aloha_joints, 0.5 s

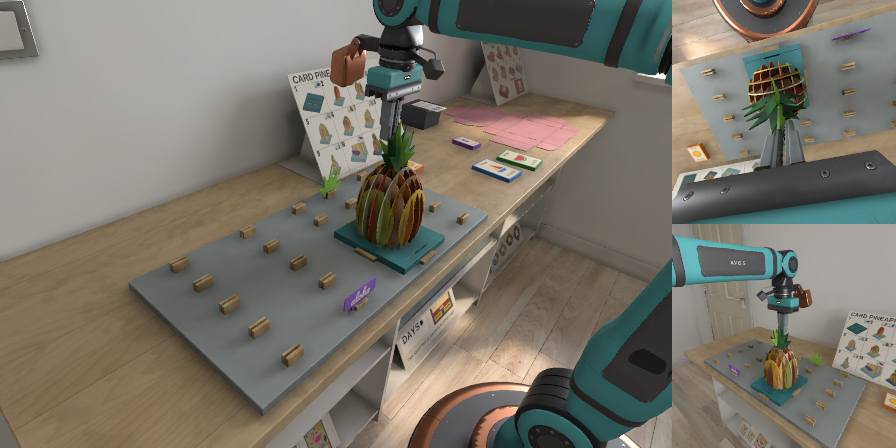R joints -18 -13 103 0 90 0, 500 143 252, 0 0 -100, -32 95 0, 6. Camera -91 628 520, 71 -46 -53, -51 -86 6
[-0.315, -0.224, 1.792, 0.001, 1.574, -0.006, 0.05]

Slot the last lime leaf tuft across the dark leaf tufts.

[-0.315, -0.220, 1.747, 0.001, 1.615, -0.005, 0.07]
